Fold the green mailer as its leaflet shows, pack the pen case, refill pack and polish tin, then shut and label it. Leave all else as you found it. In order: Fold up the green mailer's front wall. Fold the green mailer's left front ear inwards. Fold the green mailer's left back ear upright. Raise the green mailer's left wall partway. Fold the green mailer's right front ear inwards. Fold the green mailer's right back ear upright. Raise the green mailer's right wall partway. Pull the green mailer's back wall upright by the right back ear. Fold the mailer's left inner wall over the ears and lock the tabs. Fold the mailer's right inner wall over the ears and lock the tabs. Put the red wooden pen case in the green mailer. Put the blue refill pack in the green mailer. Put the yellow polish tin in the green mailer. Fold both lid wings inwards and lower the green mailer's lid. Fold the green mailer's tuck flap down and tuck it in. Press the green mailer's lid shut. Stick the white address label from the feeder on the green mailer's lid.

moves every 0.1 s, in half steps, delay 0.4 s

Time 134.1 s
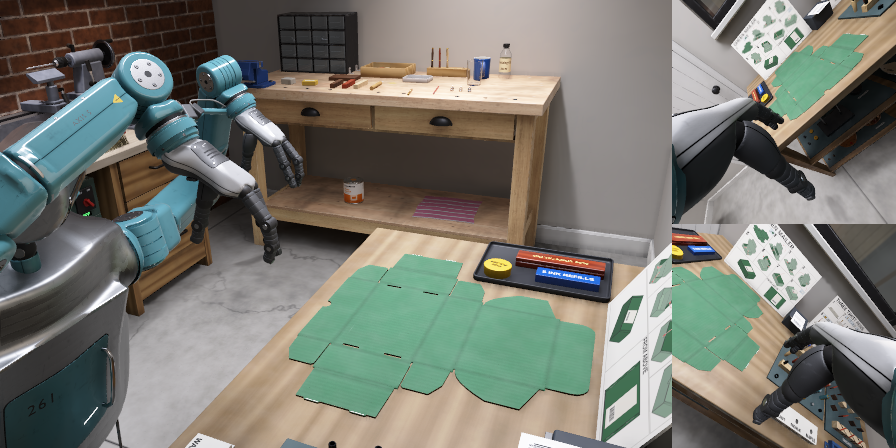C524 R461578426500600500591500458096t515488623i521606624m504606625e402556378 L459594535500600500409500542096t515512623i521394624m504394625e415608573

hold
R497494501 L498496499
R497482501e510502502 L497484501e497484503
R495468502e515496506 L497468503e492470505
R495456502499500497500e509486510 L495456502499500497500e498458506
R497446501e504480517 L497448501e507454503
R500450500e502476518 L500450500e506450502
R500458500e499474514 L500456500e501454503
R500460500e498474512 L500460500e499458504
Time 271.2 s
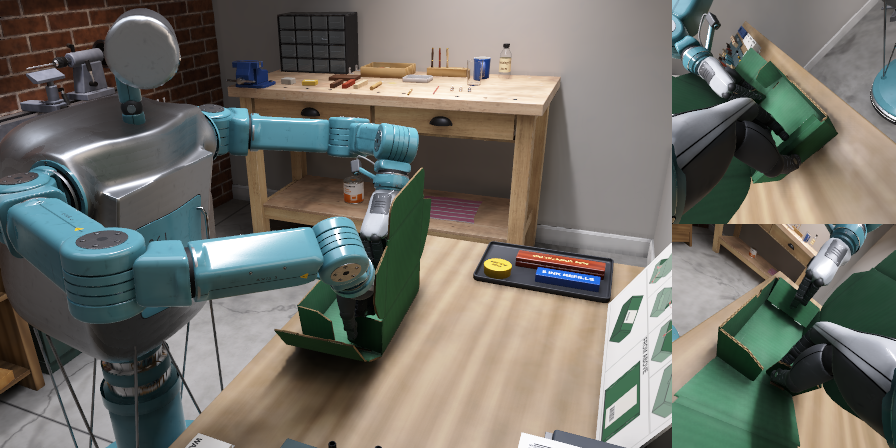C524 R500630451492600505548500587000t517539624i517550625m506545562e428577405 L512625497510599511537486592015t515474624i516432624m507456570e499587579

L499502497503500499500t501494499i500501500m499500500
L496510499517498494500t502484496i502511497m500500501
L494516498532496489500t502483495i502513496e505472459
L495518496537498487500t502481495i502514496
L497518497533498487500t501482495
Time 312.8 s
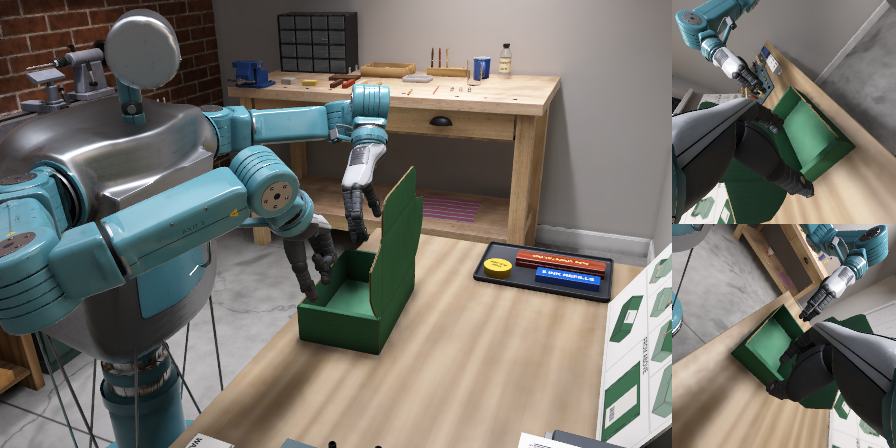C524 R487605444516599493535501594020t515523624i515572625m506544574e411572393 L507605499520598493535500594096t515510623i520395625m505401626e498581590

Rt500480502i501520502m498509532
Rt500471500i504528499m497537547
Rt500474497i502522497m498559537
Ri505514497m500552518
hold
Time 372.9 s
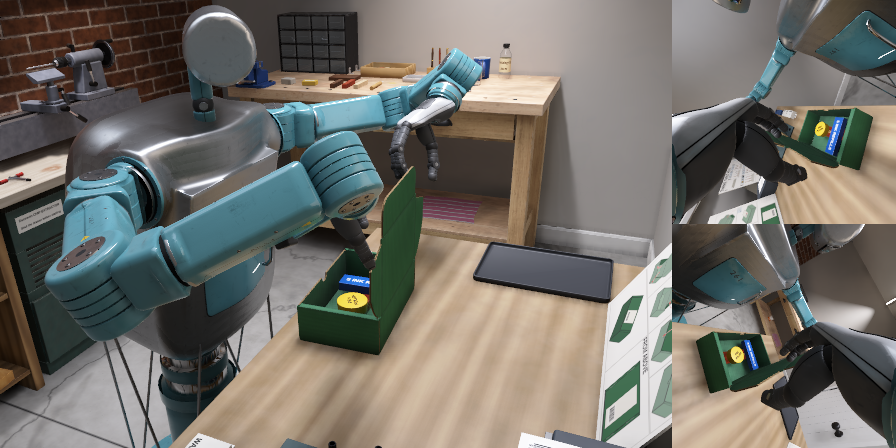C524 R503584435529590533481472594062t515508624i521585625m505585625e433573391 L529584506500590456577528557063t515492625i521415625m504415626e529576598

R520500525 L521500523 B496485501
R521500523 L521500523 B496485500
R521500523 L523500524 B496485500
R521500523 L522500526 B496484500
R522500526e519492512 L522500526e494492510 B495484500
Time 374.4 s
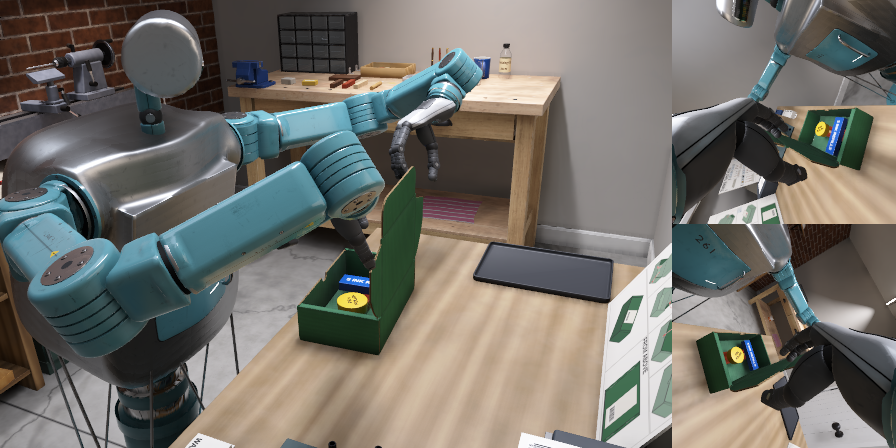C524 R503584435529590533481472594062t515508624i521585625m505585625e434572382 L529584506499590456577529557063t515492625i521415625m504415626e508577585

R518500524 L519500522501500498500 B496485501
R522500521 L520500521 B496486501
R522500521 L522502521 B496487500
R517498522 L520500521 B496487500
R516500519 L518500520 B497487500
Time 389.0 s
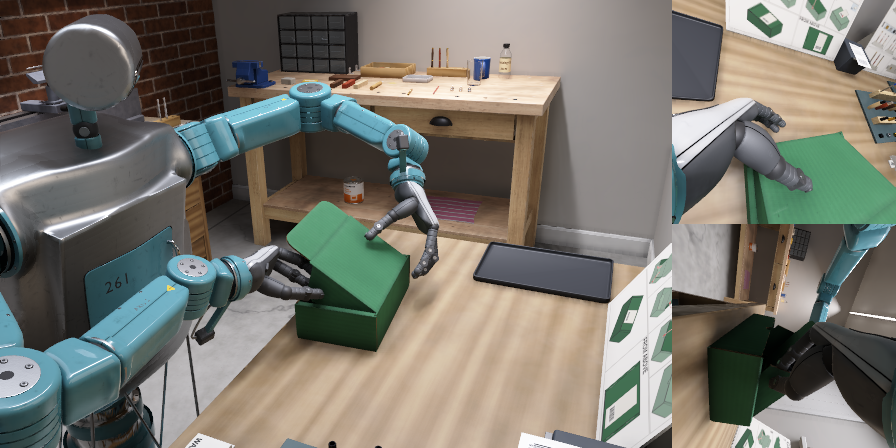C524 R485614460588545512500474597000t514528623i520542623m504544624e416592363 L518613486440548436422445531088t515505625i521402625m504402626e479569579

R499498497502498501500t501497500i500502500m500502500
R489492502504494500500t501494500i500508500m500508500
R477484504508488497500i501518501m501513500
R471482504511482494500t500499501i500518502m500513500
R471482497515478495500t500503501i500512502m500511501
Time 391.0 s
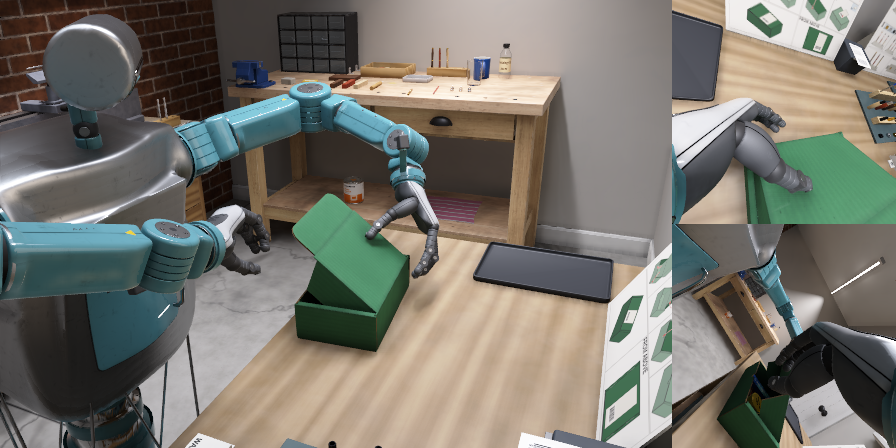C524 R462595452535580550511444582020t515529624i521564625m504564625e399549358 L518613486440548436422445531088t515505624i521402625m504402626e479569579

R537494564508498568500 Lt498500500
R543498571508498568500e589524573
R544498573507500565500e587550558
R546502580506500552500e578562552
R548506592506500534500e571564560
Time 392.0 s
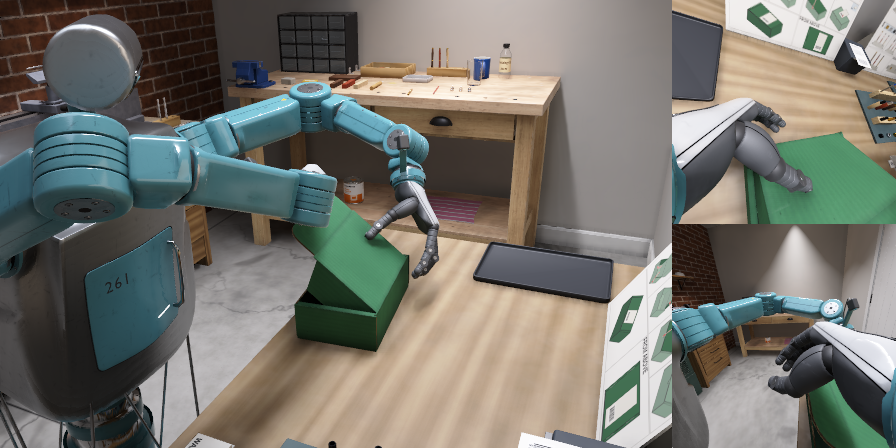C524 R473587485445560558557476579020t515529624i521564625m504564625e432542395 L518613486440548436422445531088t515505624i521402625m504402626e479569579

hold
R501500498 L499500502499500502500
R506506496 L496502505503496510500
R508514495500498500500e507518498 L495504509507494516500t499500500
R498528499e508530490 L494504510508494518500e501494498
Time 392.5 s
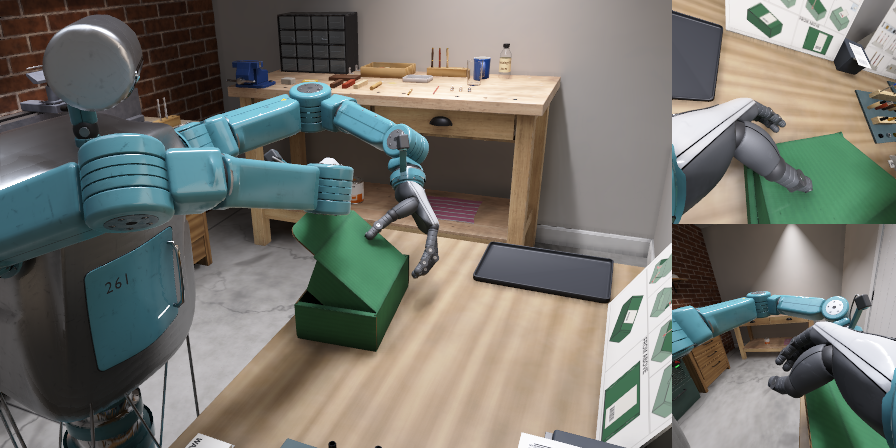C524 R478588496445560559558476578020t515529624i521564625m504564625e438550404 L518613486440548436422445531088t515505624i521402625m504402626e479569579

R488542504500500496500e509536482 L493504508506494517500
R483548506495500485500e501526477 L493502506503496510500
R485552505490500475500e498518478 L497506503t501500500
R495546502487498472500e500510489 L497506501t501500500
R500540500484496475500e502504501 L496506500501500503500m499501500
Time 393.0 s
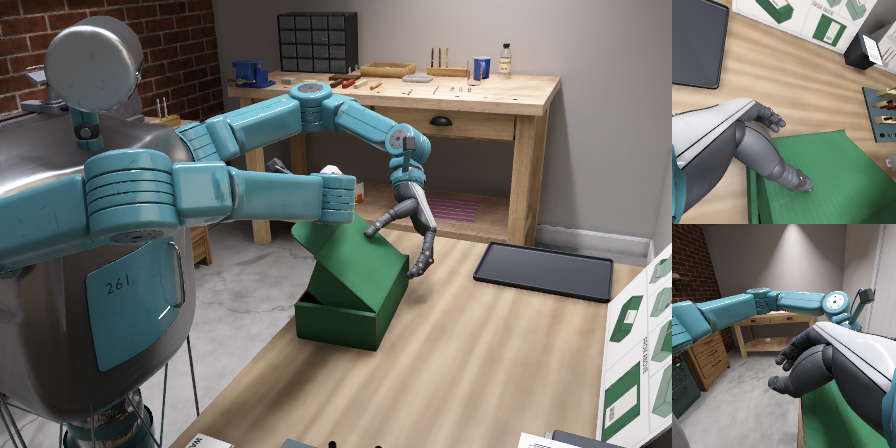C524 R478592495445560558557476578020t515529624i521564625m504564625e440553403 L517614488437544436428435526088t515505624i521402625m504402626e479569579

R504534500483496478500e499496504 L495506502
R510528497482498480500e503496510 L497506501502500505500m497504500
R512518496488500487500e502496507 L497506501501502503500
R513508494495502496500 L496506500500502500500m496506501
L495506502500500500500m496507501
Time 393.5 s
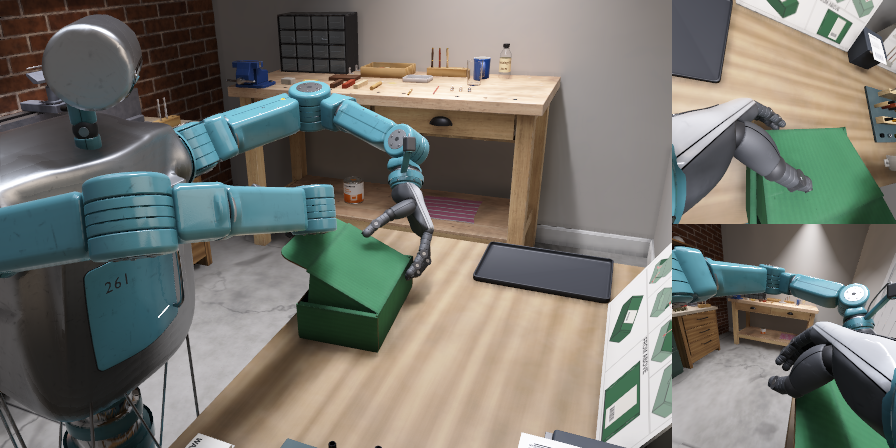C524 R475605497458576550548472583020t515529624i521564625m505564625e440558400 L516614488437543435430433524090t515505624i521402625m506399625e479569579

Lm496508501
Rm498500500 Lm495509501
L496506500m495510501
R513504494m497499500 Lm495511501
R515508495496504499500 Lm495511501
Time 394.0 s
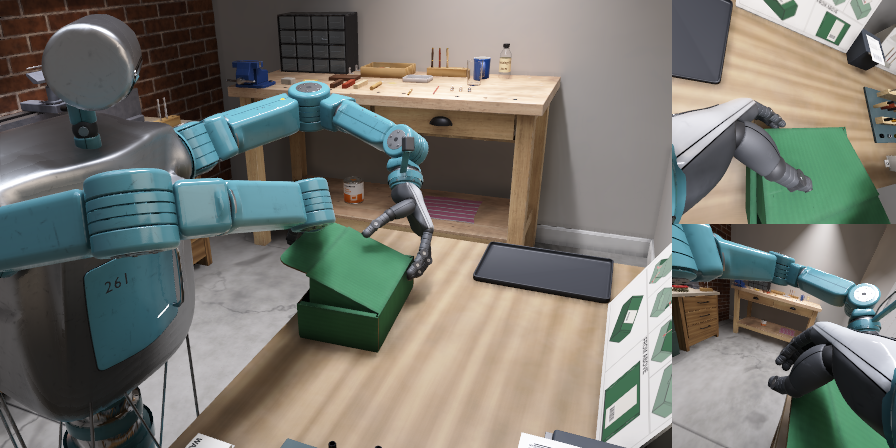C524 R475607496463582544544473586020t515529624i521564625m506565625e440557401 L516614488438543434428435525090t515505624i521402625m507397625e479569579

R517510494493502495500 Lm495512501
R520512493491502495500m497499500e499500502
R521512491491504495500e503504503 Lm495513501
R521510491 Lm495514501
Rm497500500 Lm495516501
hold
Lm495518501
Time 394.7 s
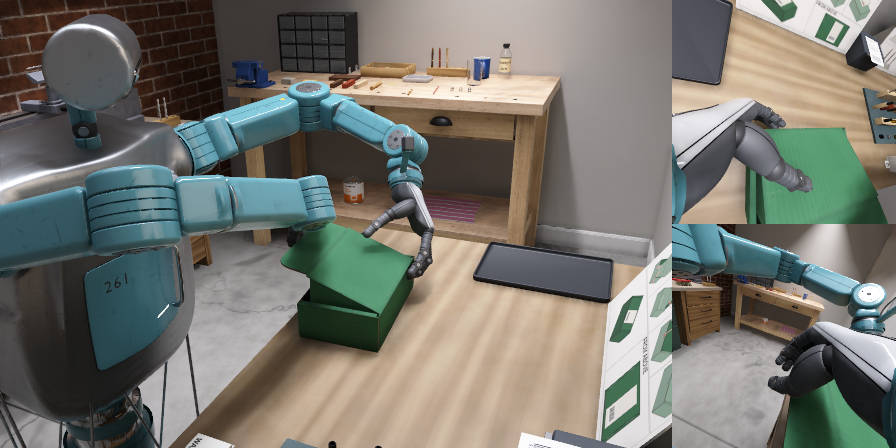C524 R475609496465585541541475588020t515529624i521564625m505564625e440557402 L516614488438543434428435525090t515505624i521402625m505398625e479569579

R518502492m497500500 Lm495519500
R520502493498506499500 Lm495520500
R523506492493506495500
R526508489490506492500m497500499e502494507 Lm495521500
R528510489489504489500e500494506 Lm495522500
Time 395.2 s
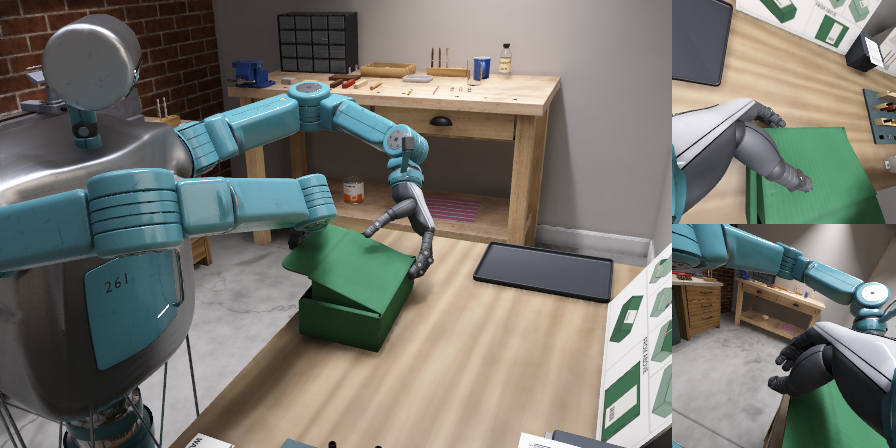C524 R476610496466586539540476588020t515529624i521564625m504564626e441558402 L517614488439543434428436525090t515505624i521402625m505397625e479569579

R528508489488506491500e500494506 Lm495523500
R521504491493506495500m497500500e502494507 Lm495524500
hold
Rm498501500 Lt497498500m499512499
Lm500508499
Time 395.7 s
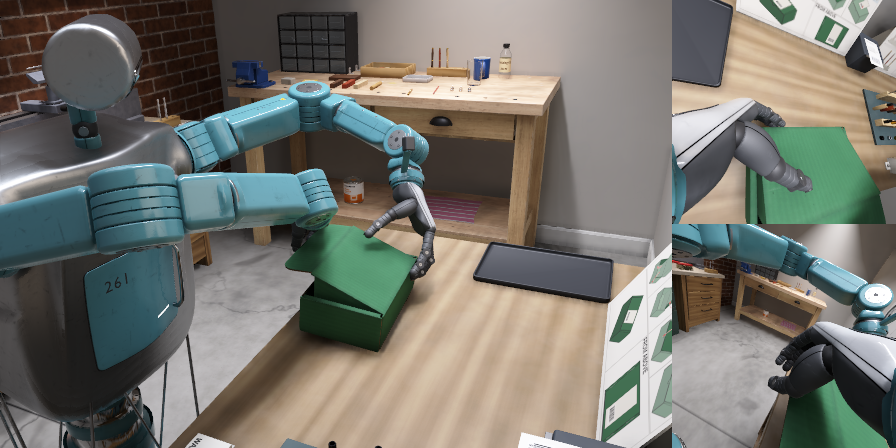C524 R477611496471590534537478590020t515529624i521564625m504564625e441557404 L517614488439543434427436525090t515505624i521402625m504397625e479569579

Rm499501500 Lt496497500m501505499
Rm500502500 Lt496496501m501503500
R505498498498502499500m501502501 Lt495496501m501501500
R509500499494500493500 L497502503t495498501i500498500m501497500
R513504501489500489500e498490510 L495502507t494498500m502494500
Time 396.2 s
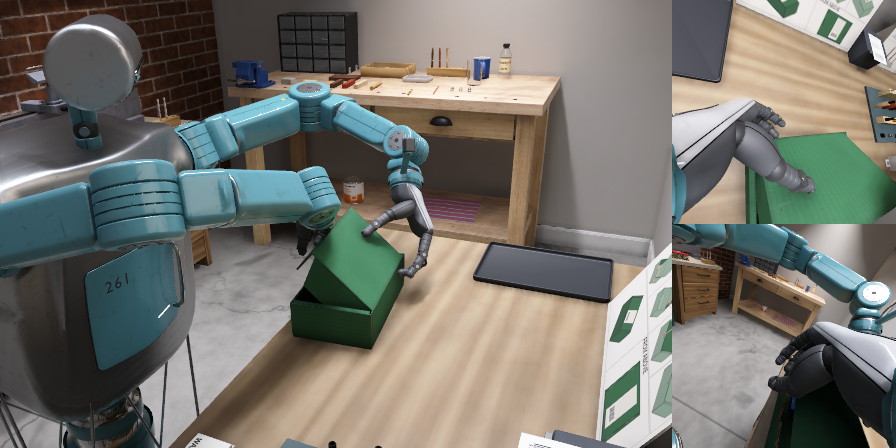C524 R479612495474591532538479590020t515529624i521564625m501564625e441556404 L516615488438543435429434524085t518507624i521402625m499412625e479569579

R514506503488500487500m500502500e501490515 L495504507501500498500t494499500m502493500
R514506501486500486500m501501500e500488517 L494506504500500496500m502493500
R520500497480498479500e498478521 L495506502t493501499m503494500
R526492495476498473500m501502501e494470526 L493508502500502496500t492502499m502496500
R523494496477500476500e491470522 L493508502500502496500t491503499
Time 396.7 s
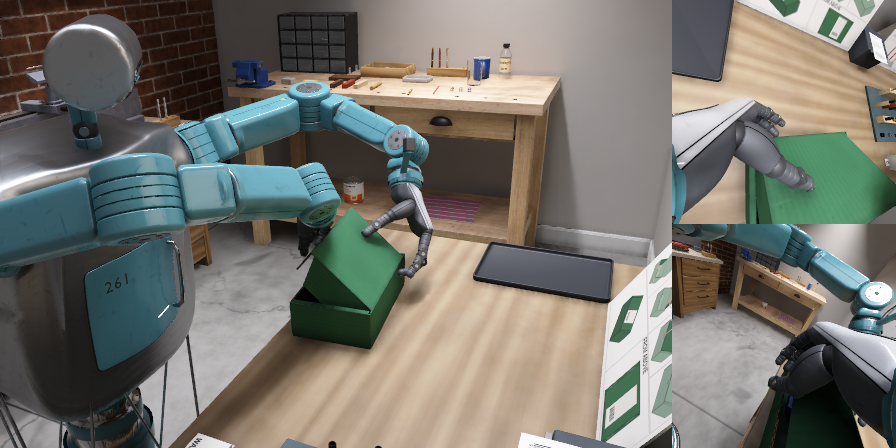C524 R480612495477593528537482591020t515529624i521564625m503564625e441555406 L516614489437542435430433524085t518504625i521400625m501409625e479569580

R516498498480502479500e493476519 L495506502m500499500
R511500498485502483500 L495506502t491503498
R510498497491500490500m499499499 L496506500500500496500
R507496498496500494500 Lt491502498
Rm499498499
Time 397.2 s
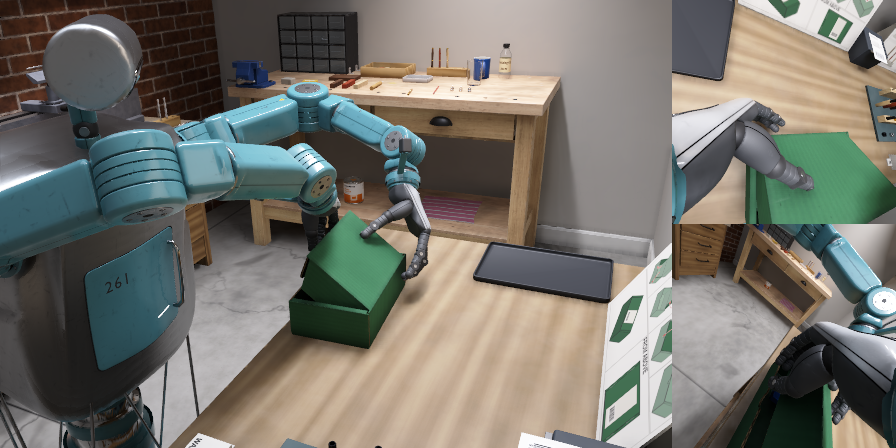C524 R485613494494599510532492594021t515529624i521564625m505566626e440550411 L515615490438543434428435524090t517505625i521400625m504400626e478569581

L497502501499502497500
R503498497m499498499
hold
R503498499m500498499 L497504501499502497500
R500502504497506497500m500497499e498492510 L496502505497504490500
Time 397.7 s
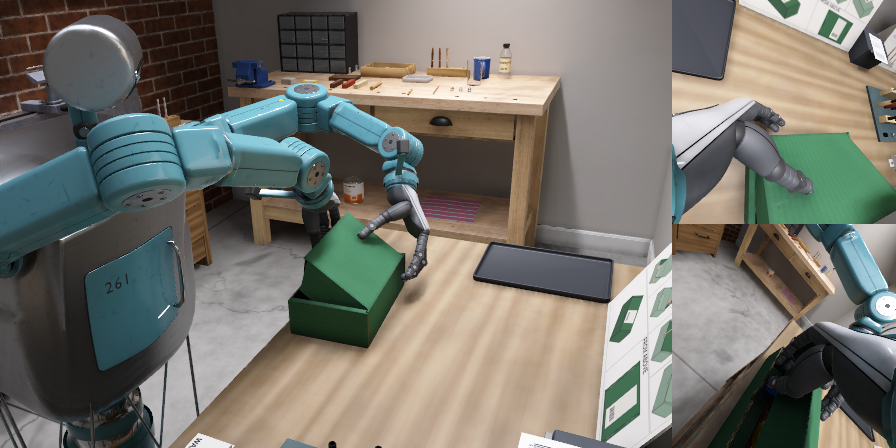C524 R487614494503600503531496595021t515529624i521564625m504566626e439547414 L515616490439544434427435524092t515507624i521400625m504400626e477570581

R498506512494510493500 L493500508494508483500
R496508511491506490500e491476524 L491502507493506480500
R496508505492504488500e492480516 L492508505492502482500
R496510500492502486500e490480513 L492512503494502483500t494501500
R496508500494500487500m499500500 L492512503496502483500
R495506502495500490500m499501500 L492512503495502485500
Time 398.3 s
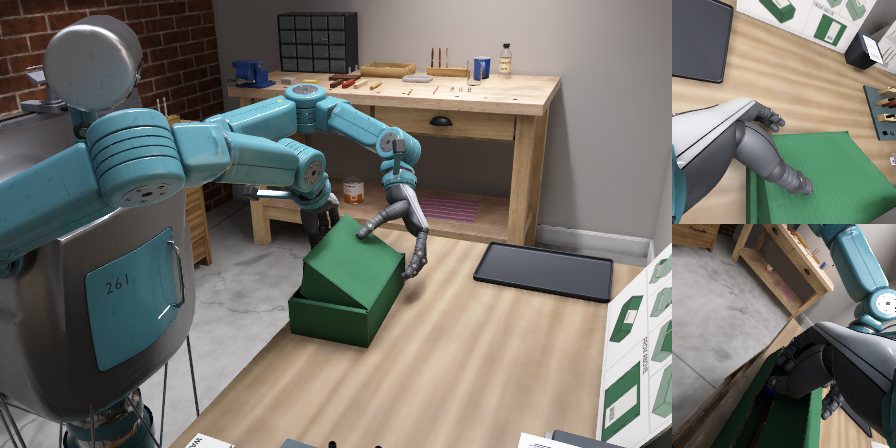C524 R486615495505600501534498594019t515529624i521564625m504563625e438545416 L514616490440546435425440527092t514507624i521400625m504400626e476571583

R493502502497502490500 L491512501494502487500
R484486498m500501500 L493512502495500485500t493500499
R474468490499502497500 L493514502495500485500
R474462473 L493516502496500488500
R475466458 L495516502496502488500
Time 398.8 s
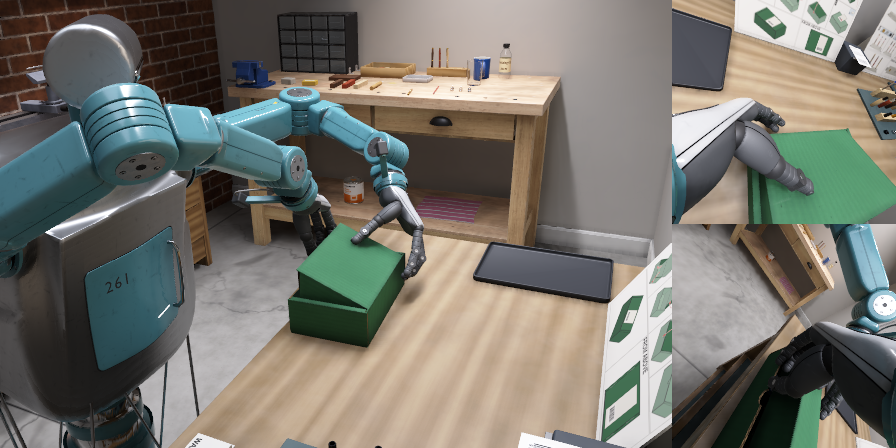C524 R485617496515599494535500594019t515529624i521564625m504563625e436540420 L513617491446550433417453531093t515507624i521400625m504400626e472573587

R480468452 L497518503496502488500t496499500
R480470452 L497518503t496499500
R480470452e479488443 L497516501498500495500
R481470450e476488446 L498516499t496499500
R483470450e472488450 L498514499t497499500
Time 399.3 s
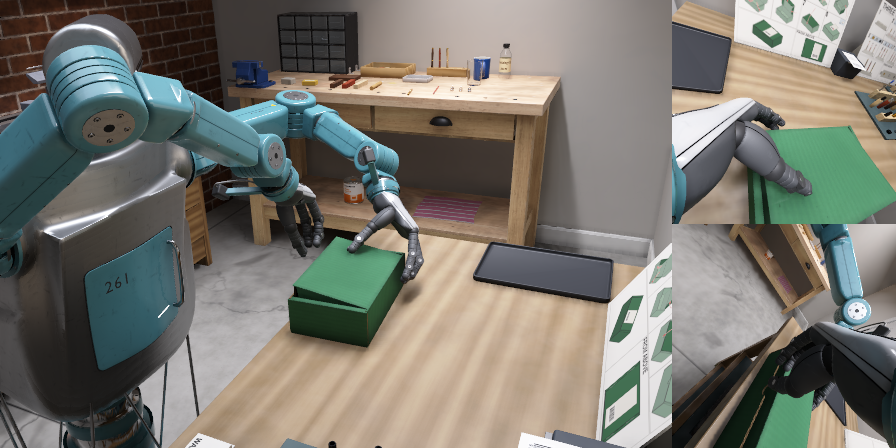C524 R479610491518598493536500593020t515529624i521564625m504564625e428529418 L512621491451553431413463533093t513508624i521400625m504400626e469575589

R483472457 L499512502
R489484474 L499510502501500498500t497498500
R495494490 Lt496498500
hold
Lt495497501
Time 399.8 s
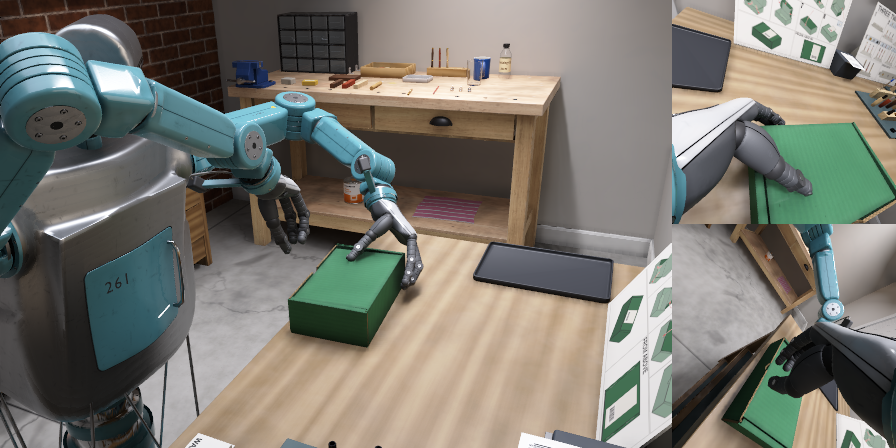C524 R473602477518598493536500593020t515529624i521564625m504564625e421524404 L512624491453554430412467533093t514508624i521400625m504400626e468576590

hold
Lt494496501
R502500501
Lt494495500
hold
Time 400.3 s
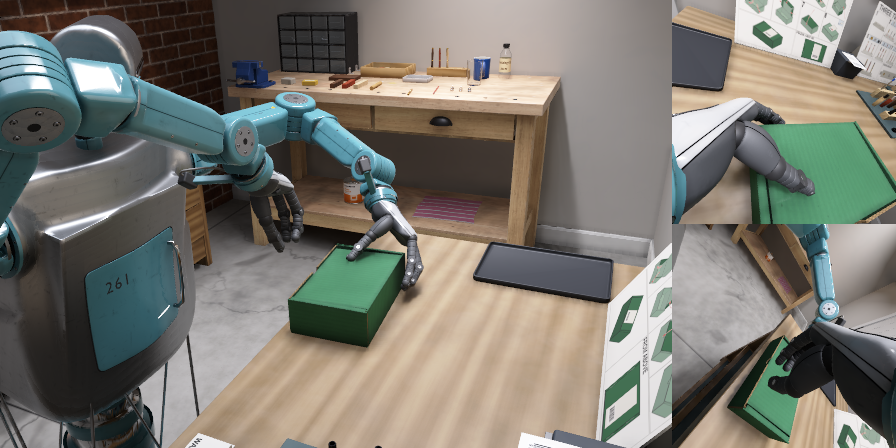C524 R472600474518598493536500593020t515529624i521564625m504564625e419524400 L512625492453554430412467533094t516509624i521400625m504400626e468577590

Lt494495500
Lt493497500
Lt493496499
R512500485489490496500t500495500i500505500m500505500 L501506498t492496498
R534496457471472487500 L506506496t492500497
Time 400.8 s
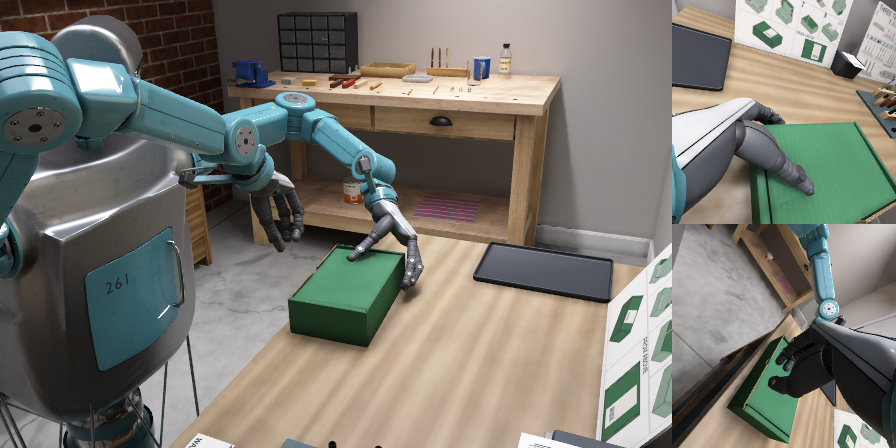C524 R472600474518598493536500593020t515529624i521564625m504564625e419524400 L512624492453554430412467533093t516508624i521400625m504400626e468577590

R548494437456460481500 L515504495t495502497
R551494430452458479500 L522504493t492501498
R550494432452458479500 L522504493t494498499
R549494429450456479500 L522502493t498497501
R552498428450456479500 L519502495t494495501
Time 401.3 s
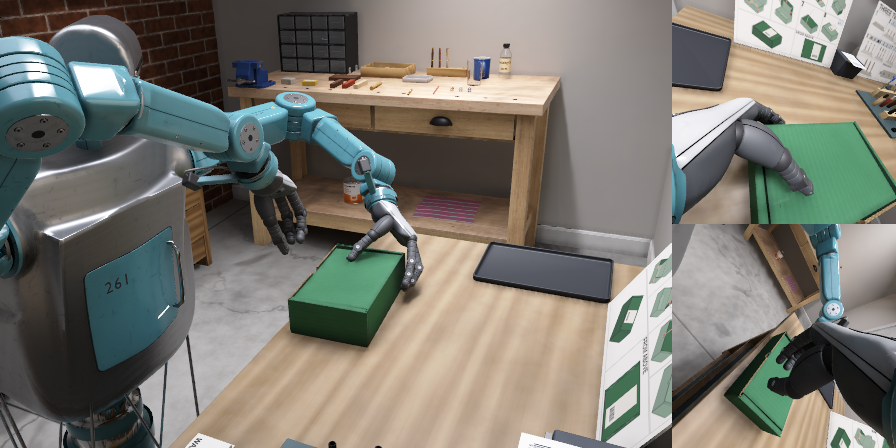C524 R475599470523596485527508596027t515526624i521568625m504568625e420526399 L512625491453554430412467533094t515509622i521400625m504400626e469576589

R552498426452458479500 L512504496t495494502
R555502420452458479500 L508490497500502496500t497494502
R561508414453458477500 L508464497500506494500t502494502
R565514411453458477500 L508452497500514489500t500494502e503484497
R565518410456460481500e510532468 L505460498501524481500t501497502
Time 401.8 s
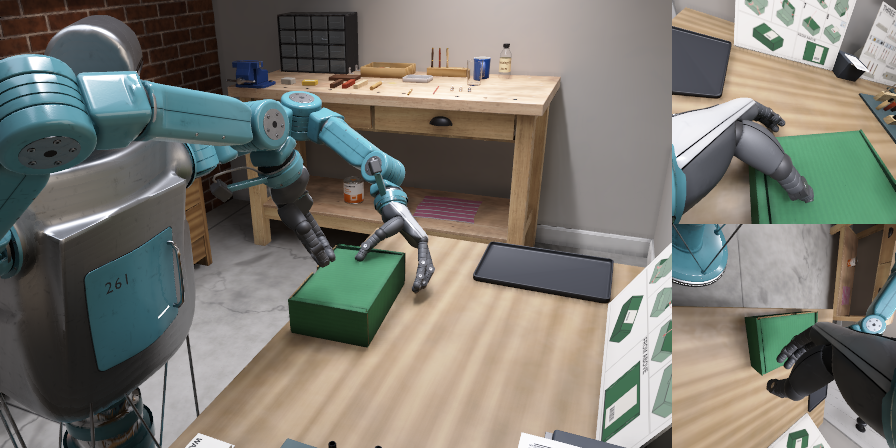C524 R490597449552576461494549587030t515524624i521569625m504569625e423529397 L517625490453554430412467533096t513514620i521400625m504400626e473575586

R566522408458462481500e513550451 L503472499503532475500t500498502
R569526407458464481500e511562444 L503482499503534475500t501499501
R569524407459464480500e507560449 L503484499503534475500t503500501
R569524407460464480500 L500484500503534475500t502500500
R566532408465468484500 L500484500503534475500
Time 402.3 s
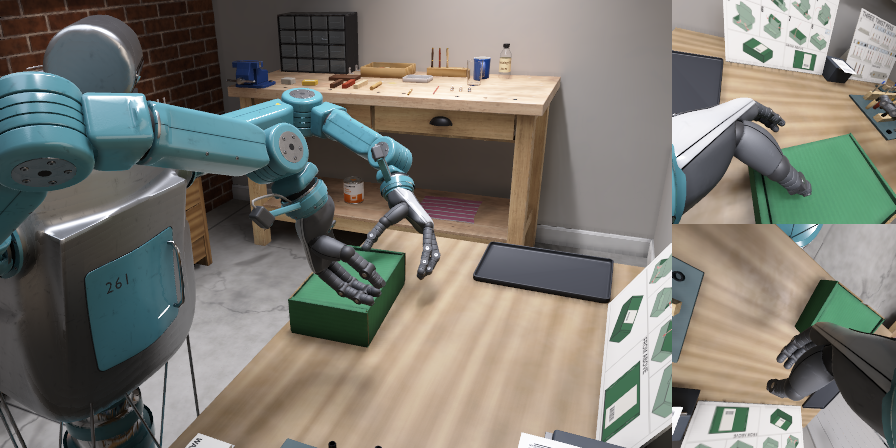C524 R507598426580545461479583552030t515524624i521569625m504569625e424534392 L518617489451558435413474542093t512507623i521400625m504400626e474573585

R563544411473476487500 L501484498503534475500
R556552421482484491500 L501484498503534475500
R544554436 L500484500503534475500
R533548453 L500484500503534475500
R523538468 L500486500503534475500
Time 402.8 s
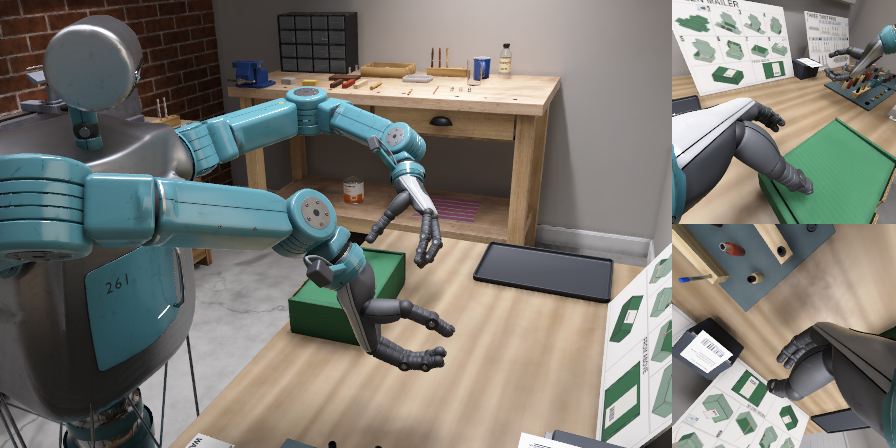C524 R526605401596519478483598512030t515524624i521569625m504569625e427549380 L519613490448572454427491568092t515507624i521400625m504400626e477572582

R514524482500500500500 L498486499503534475500
R505510491 L498486499505534476500
L498484499505534476500e512482481
L498484499502534477500
L497484501502534477500
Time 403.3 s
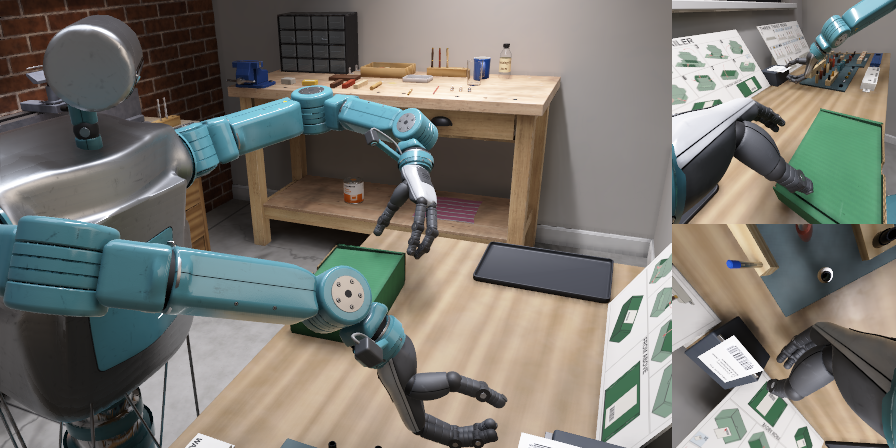C524 R537617385598514484486599502030t515524624i521569625m504569625e430562378 L519609490455585472452504588092t515507624i521400625m504400626e481570577

L497488501503534475500
L497486501503534475500
L497484501503534475500
L497484501503534475500
L496486500503534475500
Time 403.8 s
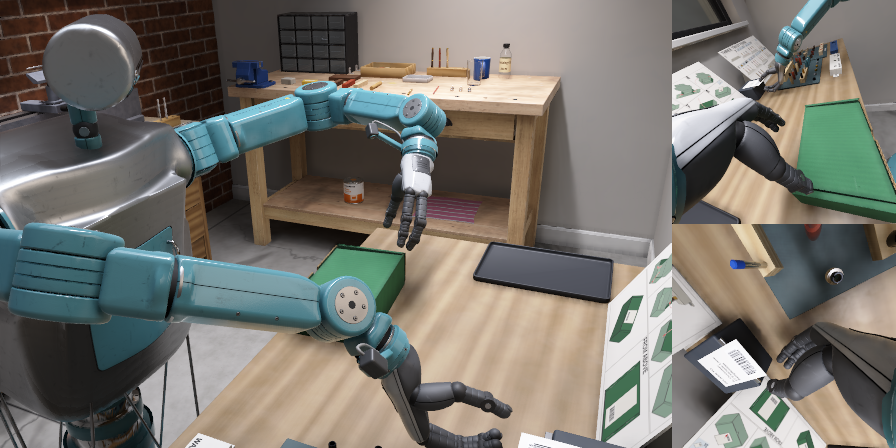C524 R538618384598514484486599502030t515524624i521569625m504569625e431563378 L519605491468594487484508598092t515507624i521400625m504400626e484567572

L496486500503534475500
L497488501503534475500e504482491
L497490501503526482500e501484492
hold
L500498500501502498500
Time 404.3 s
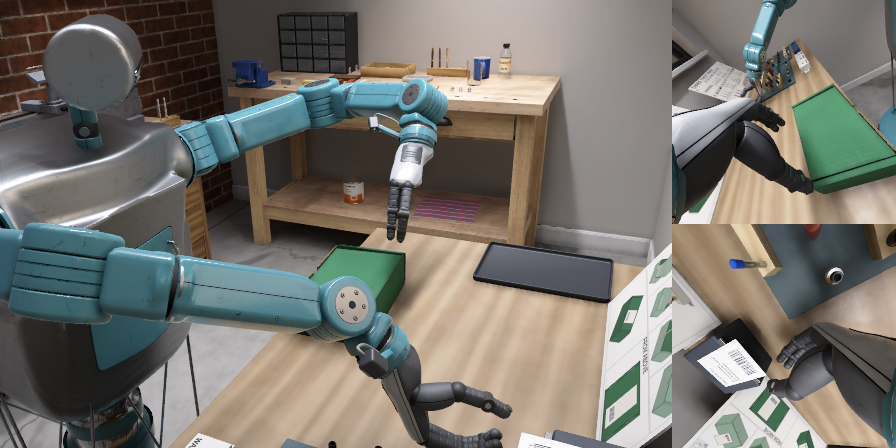C524 R538618384598514484486599502030t515524624i521569625m504569625e431563378 L519601492489599496518505598092t515507624i521400625m504400626e486565569

hold
hold
R511500472t500506500i500496500m500496500 L492502503t500494500i500505500m500505500
R518500447 L487502506t500488500i500511500m500511500
R520500443i500496500m500496500 L484500507t500488500i500511500m500511500
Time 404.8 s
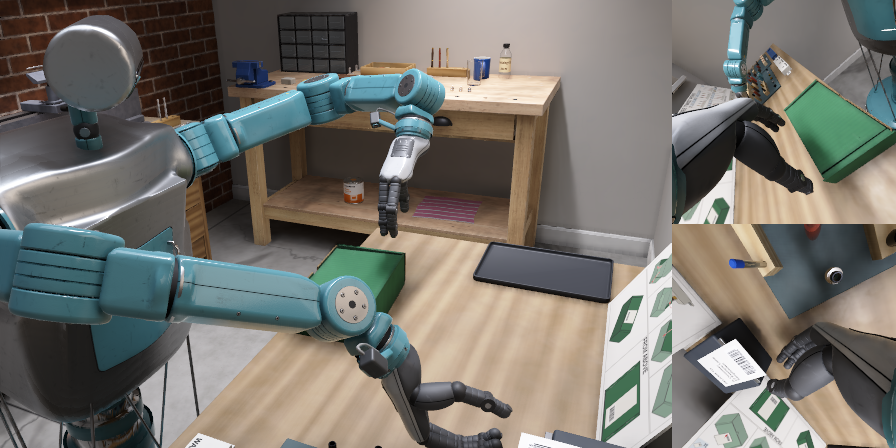C524 R538618384598514484486599502030t515524624i521569625m504569625e431563378 L519599492502600499536500593092t515507624i521400625m504400626e486562568

R515498456t500504500i500496500m500496500 L484498509t500489500i500511500m500512500
R508498475t500504500i500496500m500496500 L486500509t500488500i500511500m500512500
Rt500504500i500496500m500496500 L486500508t500488500i500511500m500512500
R501500498t500504500i500495500m500496500 Lt500489500i500511500m500512500
Rt500504500i500495500m500496500 L497500501t500491500i500511500m500507500
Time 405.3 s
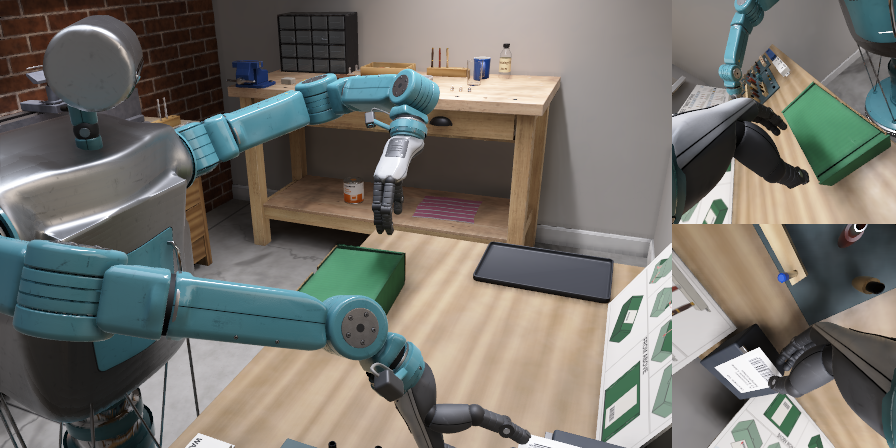C524 R541618376598514484486599502021t515530624i521565625m504565625e431567378 L517599493502600499535500593072t515496624i521410626m504409626e485563570

Rt500504500i500495500m500496500 Lt500493500i500505500m500506500
Rt500505500i500495500m500495500 Lt500497500i500504500m500504500
Rt500505500i500495500m500495500 Lt500501500m500501500
Rt500505500i500495500m500495500 Lt500497499i500505499m500502499
Rt500502500i500498500m500499500 Lt500498500i500501500m500501500
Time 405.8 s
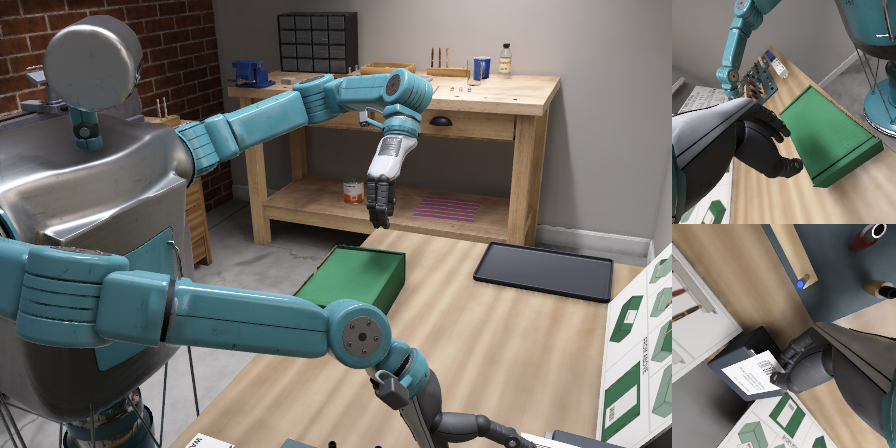C524 R542618372598514484486599502007t515536624i521558625m504559625e431569378 L514599494502600499535500594037t515479625i521428626m504427626e484563572

R501498503t500506498i500496498m500499499 Lt500497500i500502500m500502500
R500490506t501511496i500494497m501498499 L500500500t500494499i500503499m500503499
R496478516t501513495i499491496m501497498e497476503 Lt499500500i501499500m500500499
R489468528 Lt500501500m500499500
R484460537i499490497m500495498
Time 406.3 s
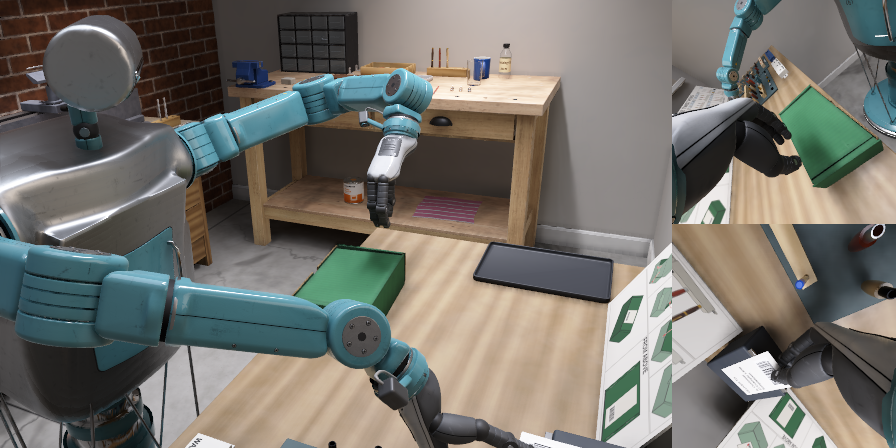C524 R542618372598514484486599502000t515540625i521553626m504553625e431569378 L514599494502600499535500594030t515476624i521432625m504431625e484564572

R471460551 Li500499500
R458462569501498503500
R447464582t501512495
R442468587501498503500t501513495
R442470587500498504500e485446516
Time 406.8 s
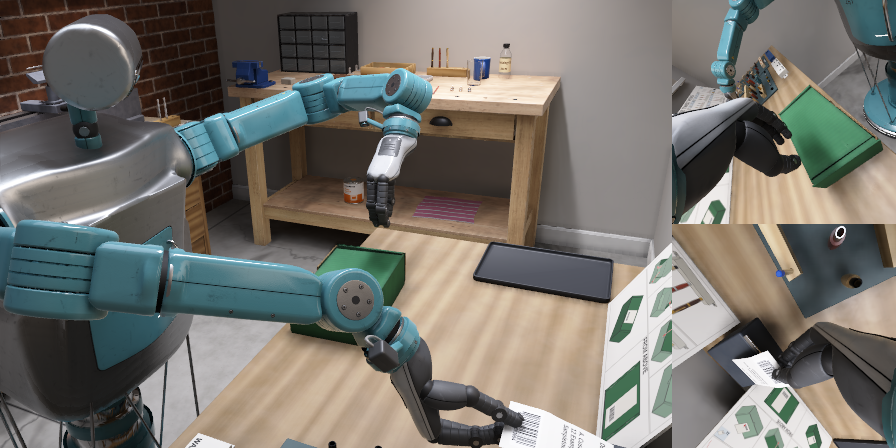C524 R539611379598514484486599502000t516542624i521552626m504553625e430562378 L514599495502600499535500594029t515475624i522431625m504431625e483563572

R442470589e487446523
R441472591500498504500e490452526
R443476591
R445482592500498504500
R444488594500498504500e508488524
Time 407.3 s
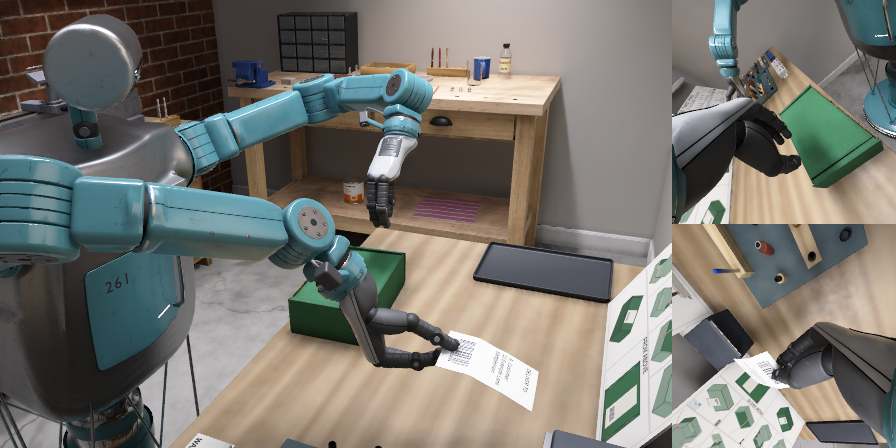C524 R525601402598516485484599502000t516541624i521552626m504552625e425547379 L514599494501600499535500594029t515475624i521431625m504431625e483563572

R444496594500498504500
R444500594500498504500
R445500597500496504500
R445502597
R446504595502498505500e515484562
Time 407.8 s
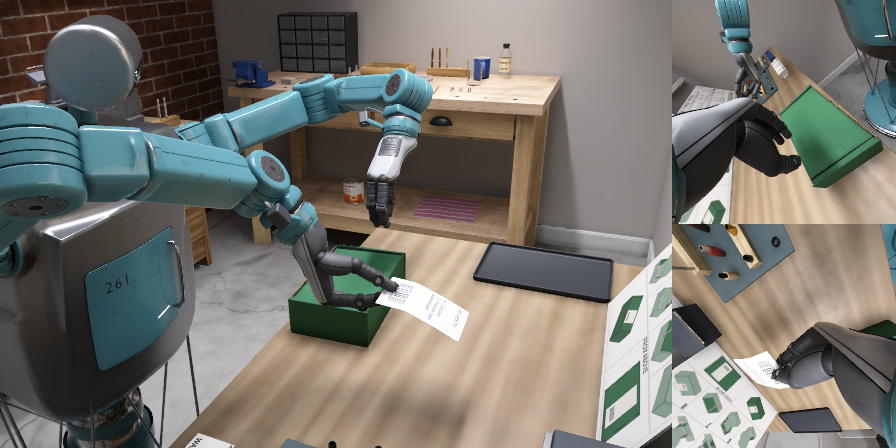C524 R509597427597520487480598502000t516541624i521552626m504552625e424538386 L514599494502600499535500594029t515475624i521431625m504431625e484563572

R446506595502498505500e519496561
R451508597500498504500e535526554
R462512597e548554553
R492522598501498503500e553574562
R513530593e549582568
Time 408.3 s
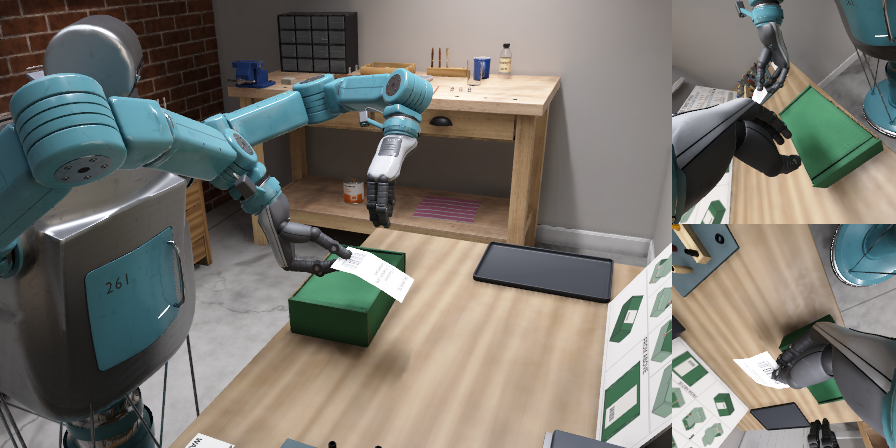C524 R494597453597524489476597503000t516541624i521552626m504552625e428534400 L514599494502600499535500594029t515475624i521431625m504431625e483563572

R514522557e528554545
R505510519e509520516
Re502506501
hold
hold
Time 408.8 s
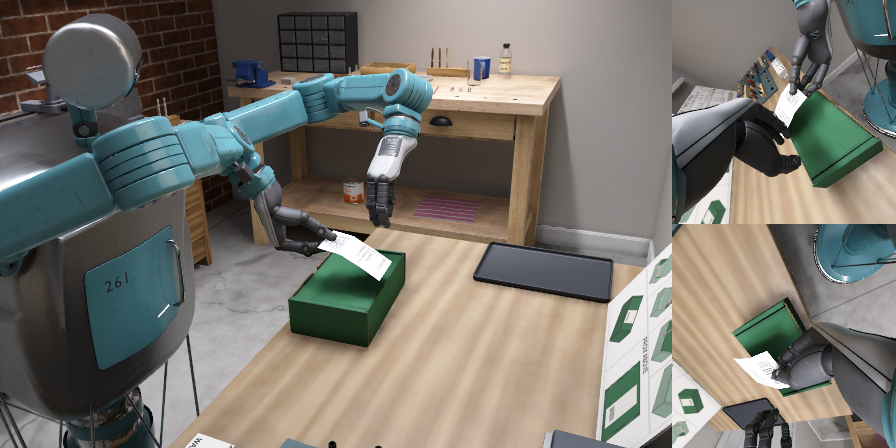C524 R490603478596527490474596503000t516541624i521552626m504553625e440548417 L514599495502600499535500594029t515475624i521431625m504431625e483563572

hold
hold
hold
R498500499 L500500500
R498500499
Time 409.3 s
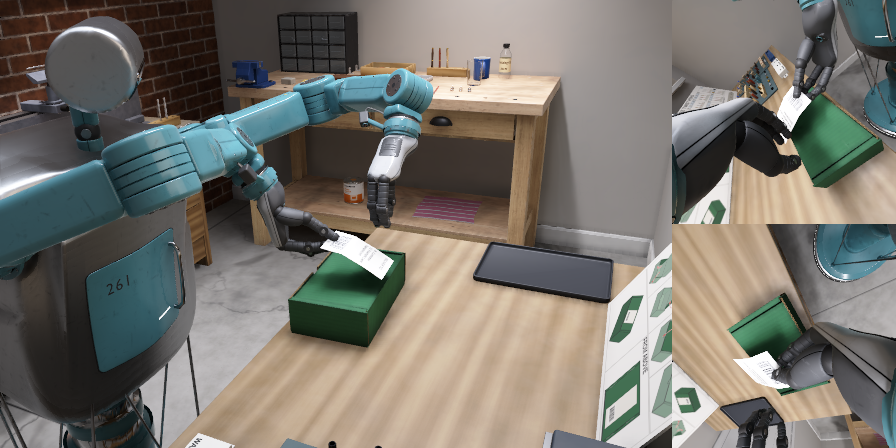C524 R490603479596526490474597503000t516541624i521552626m504552625e441551419 L514599494502600499535500594029t515475624i521431625m504431625e484564572

hold
hold
R497504501501500503500 L488504470
R495508502503502503500e508518497 L475510439
R495510502505502504500e508526495 L471512426
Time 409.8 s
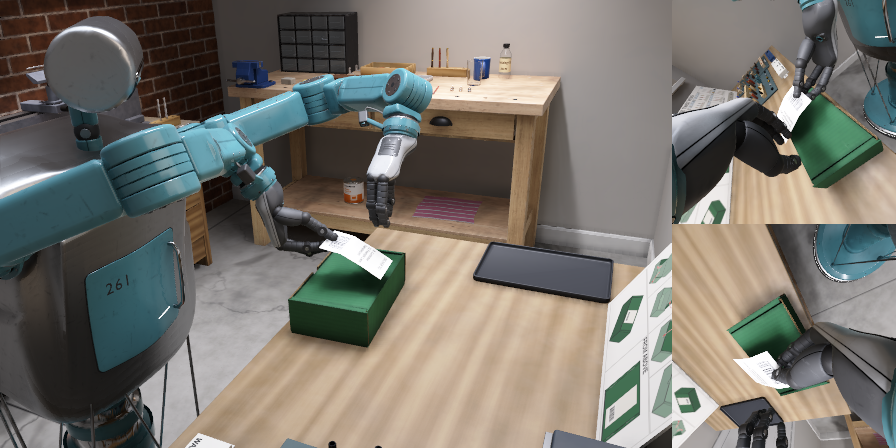C524 R490603479596526490474597503000t516541624i521552626m504552625e441551419 L514599494502600499535500594029t515475624i521431625m504431625e484564572

R496512505505502504500e509528499 L474518430
R496510505503502503500 L477532437
R494512504502502505500 L479544449
R495512502502502505500 L488532470
R495510502505502504500
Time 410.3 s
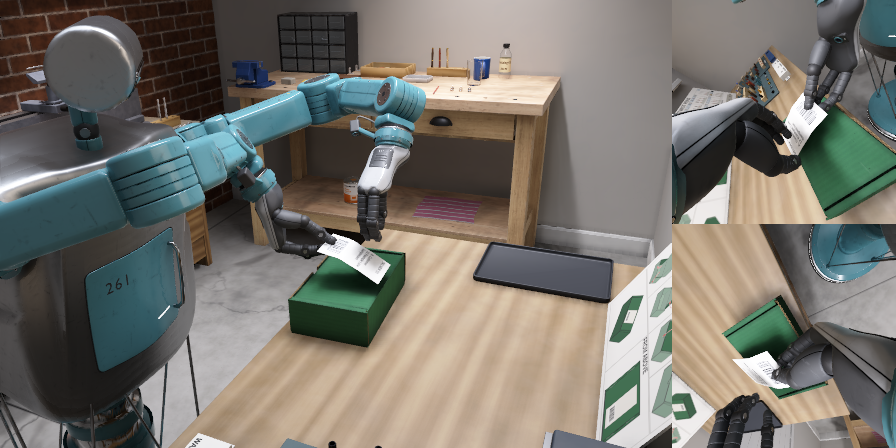C524 R489605479595529490472596505000t516541624i521552626m504552625e442554418 L509601482502600500535500594030t515475624i521431625m504431625e486562567

R497506503503502503500
Rt502513496i499492496m500497499
R500500500
hold
hold
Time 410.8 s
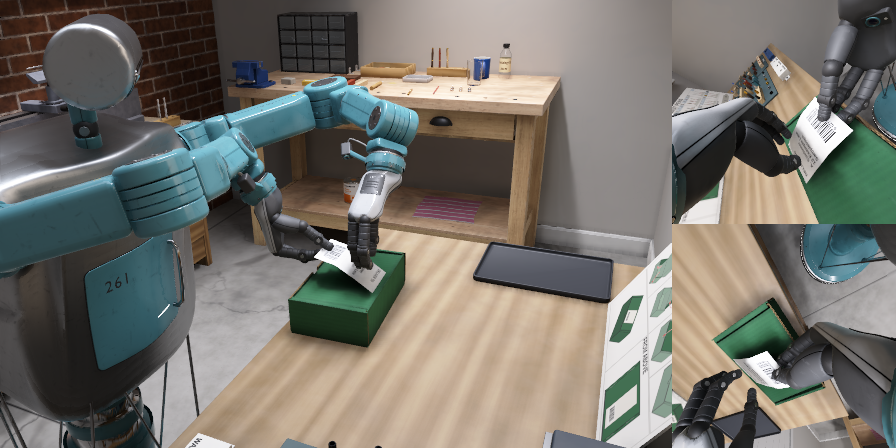C524 R488608480594533489468594509000t516541624i521552626m504552625e443557418 L506608473502600500535500594030t515475624i521431625m504431625e490563561

hold
L502500501
hold
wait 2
R498500499500496500500 L500512500
R499502497500492500500 L500524500
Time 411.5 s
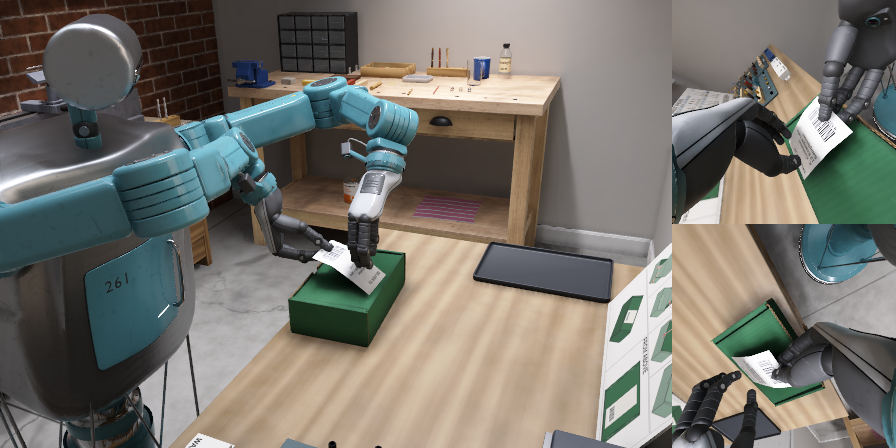C524 R488608480594533489468594509000t516542624i521552625m504553625e443558418 L506608473502600499535500594030t515475624i521431625m504431625e490563561

R501504498 L500528500
R501506498 L500526500
R500506500 L500524500e501500498
R503506499 L500522500e500500500
R503504499 L500518500
R505504498 L500518500
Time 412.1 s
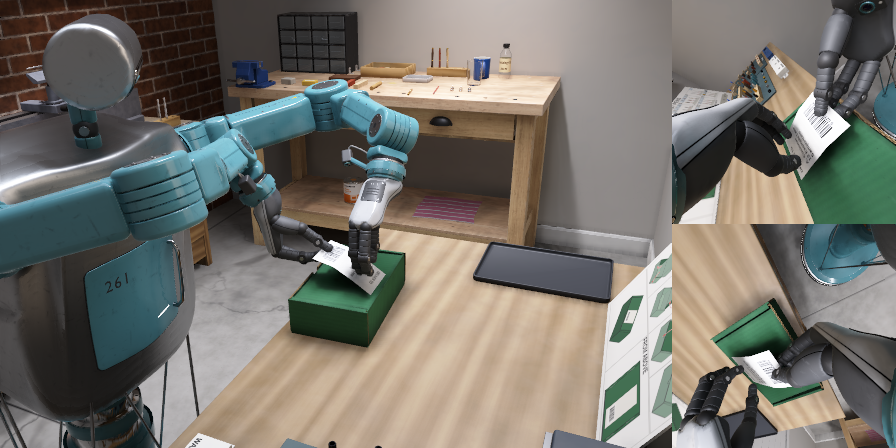C524 R488608480594533492467594508000t516542624i521552625m504553625e443558417 L506612473502600499536500593030t515475624i521431625m504431625e490565561

L500512500
R503502499 L500512500
hold
hold
hold
